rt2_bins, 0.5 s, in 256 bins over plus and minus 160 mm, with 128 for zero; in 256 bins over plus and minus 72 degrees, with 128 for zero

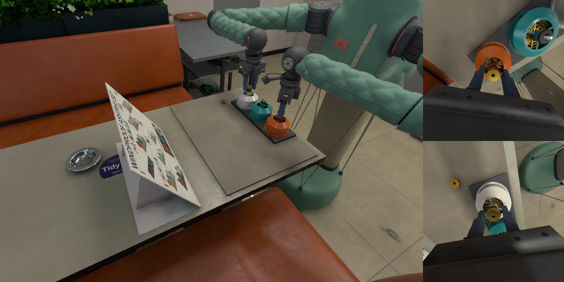R 578 -183 868, -1 0 -100, -98 22 1, 37. L 611 38 866, 0 0 -100, -85 -53 0, 37. Base. Camera 1242 450 1351, -43 -60 -68, -82 57 1

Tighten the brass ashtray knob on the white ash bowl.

0 128 128 128 128 128 226 170 128 128 129 128 128 232 170 128 128 128
